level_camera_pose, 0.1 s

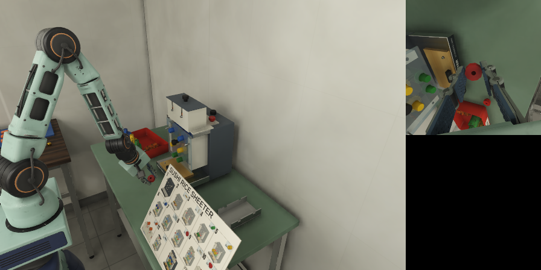R -226 704 912, 24 87 44, -65 48 -59, 30. Base. Camera 841, 0 48 88, 100 0 0
R444676478524587544435548441030 B500500500

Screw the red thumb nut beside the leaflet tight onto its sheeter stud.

R448671483534579551432558456023
